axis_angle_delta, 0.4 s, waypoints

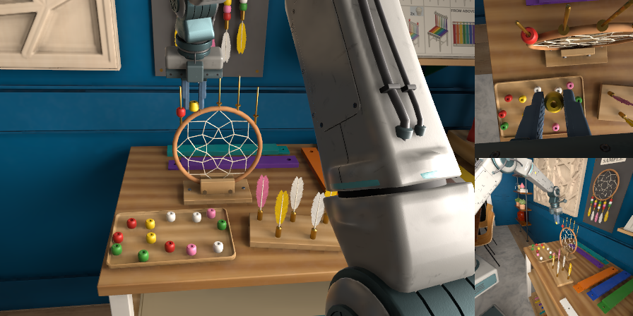R 674 -139 294, 22 -11 -97, -44 -90 0, 20. Base. Camera -22 242 590, 71 -52 -48, -56 -82 5

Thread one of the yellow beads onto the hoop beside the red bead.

position: 4.1 -3.8 6.5; rotation: 0.59 -0.80 -0.09 0.6; gripper: 1.0
base: 0.0 0.0 0.0
